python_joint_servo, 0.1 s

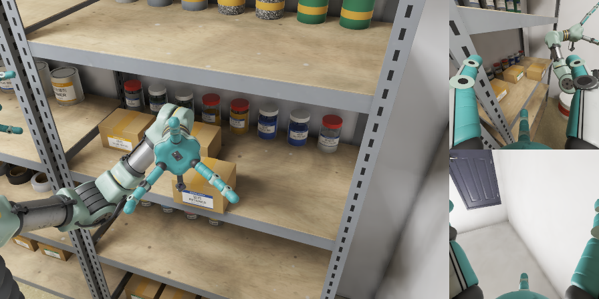R joints 51 4 35 93 8 112 129, 282 -535 338, -87 -47 12, 46 -73 50, 142, tips 0 -109 127, 95 55 129, -95 55 129. L joints 39 30 -27 144 -148 69 -65, 435 5 303, 51 -86 -7, -76 -49 42, 142, tips 0 82 147, 71 -41 147, -71 -41 147. Torso joints 470. Camera -149 -773 780, 75 27 -60, 34 -94 0
right.servo_j([0.887, 0.077, 0.614, 1.627, 0.133, 1.959, 2.246])
right.gripper.move(0.142)
right.move_thumb(0.000, -0.109, 0.127)
right.move_index(0.095, 0.055, 0.129)
right.move_middle(-0.095, 0.055, 0.129)
left.servo_j([0.674, 0.518, -0.479, 2.508, -2.585, 1.200, -1.138])
left.gripper.move(0.142)
left.move_thumb(0.000, 0.082, 0.147)
left.move_index(0.071, -0.041, 0.147)
left.move_middle(-0.071, -0.041, 0.147)
torso.move(0.470)

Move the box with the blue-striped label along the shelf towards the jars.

right.servo_j([0.717, 0.086, 0.610, 1.555, 0.003, 1.914, 2.237])
